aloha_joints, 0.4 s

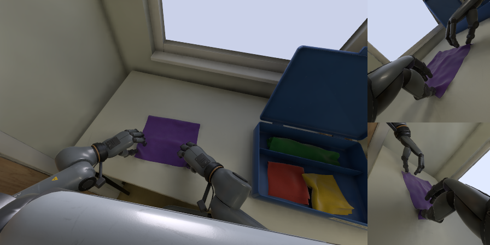R joints -11 39 -61 130 -19 -33 31, 332 41 830, 28 31 -91, 60 68 42, 27, tips 17 25 124, 25 68 125, 6 69 125, -14 68 121. L joints -48 63 -9 140 45 -8 -10, 351 232 832, 33 -25 -91, -73 54 -42, 26, tips 17 -25 124, 25 -68 125, 6 -69 124, -14 -68 121. Torso joints 656. Base. Head 10 56. Camera 120 12 1399, 55 10 -83, 17 -99 0
[-0.839, 1.101, -0.154, 2.437, 0.789, -0.144, -0.174, 0.27, 0.017, -0.025, 0.124, 0.025, -0.068, 0.125, 0.006, -0.069, 0.124, -0.014, -0.068, 0.121, -0.191, 0.679, -1.067, 2.275, -0.339, -0.577, 0.544, 0.28, 0.017, 0.025, 0.124, 0.025, 0.068, 0.125, 0.006, 0.069, 0.125, -0.014, 0.068, 0.121, 0.656, 0.000, 0.000, 0.000, 0.173, 0.978]

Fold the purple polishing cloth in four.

[-0.891, 1.102, -0.101, 2.475, 0.782, -0.149, -0.160, 0.36, 0.017, -0.021, 0.124, 0.025, -0.072, 0.125, 0.006, -0.073, 0.124, -0.014, -0.072, 0.121, -0.169, 0.724, -1.081, 2.333, -0.344, -0.606, 0.586, 0.35, 0.017, 0.022, 0.124, 0.025, 0.072, 0.125, 0.006, 0.073, 0.125, -0.014, 0.072, 0.121, 0.656, 0.000, 0.000, 0.000, 0.172, 0.978]
